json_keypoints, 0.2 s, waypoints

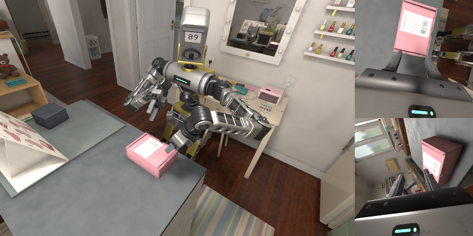R 390 37 171, 87 36 -33, -33 -8 -94, 50. L 460 236 158, 3 -47 -88, -100 -7 0, 60. Base. Camera 865 535 670, -65 -47 -60, -63 78 7
{"right": {"points": [285.8, -6.1, 210.7, 401.7, 40.2, 203.8, 378.8, 34.7, 137.9]}, "left": {"points": [456.4, 292.8, 264.1, 420.4, 233.8, 158.2, 500.2, 239.1, 158.3]}, "base": [0.0, 0.0, 0.000]}

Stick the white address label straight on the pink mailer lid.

{"done": true}
